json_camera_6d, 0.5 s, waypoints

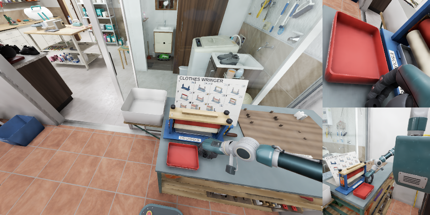R 236 254 606, 0 70 72, -78 -45 44, 18, tips 15 28 124, 24 60 125, 6 61 125, -10 43 56, -22 41 51. Base. Camera 634, 0 -69 -72
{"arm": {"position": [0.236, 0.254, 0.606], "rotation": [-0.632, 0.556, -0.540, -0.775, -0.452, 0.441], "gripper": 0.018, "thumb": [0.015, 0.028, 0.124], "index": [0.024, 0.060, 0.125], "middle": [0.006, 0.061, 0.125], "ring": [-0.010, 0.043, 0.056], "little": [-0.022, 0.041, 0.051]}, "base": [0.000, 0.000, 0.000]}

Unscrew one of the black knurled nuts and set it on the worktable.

{"arm": {"position": [0.234, 0.256, 0.608], "rotation": [-0.632, 0.557, -0.538, -0.775, -0.456, 0.438], "gripper": 0.003, "thumb": [0.016, 0.042, 0.121], "index": [0.022, 0.053, 0.123], "middle": [0.006, 0.055, 0.123], "ring": [-0.010, 0.043, 0.055], "little": [-0.021, 0.041, 0.051]}, "base": [0.000, 0.000, 0.000]}
